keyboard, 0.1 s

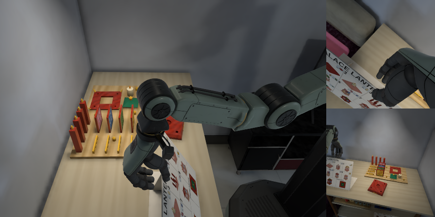R 3 557 339, 49 87 1, -87 49 -9, 28, tips 19 33 148, 27 81 150, 5 79 150, -16 79 145. Base. Camera 846, 2 66 75, 100 -3 0

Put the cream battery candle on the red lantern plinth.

> r1 z8 index 0 -1 0
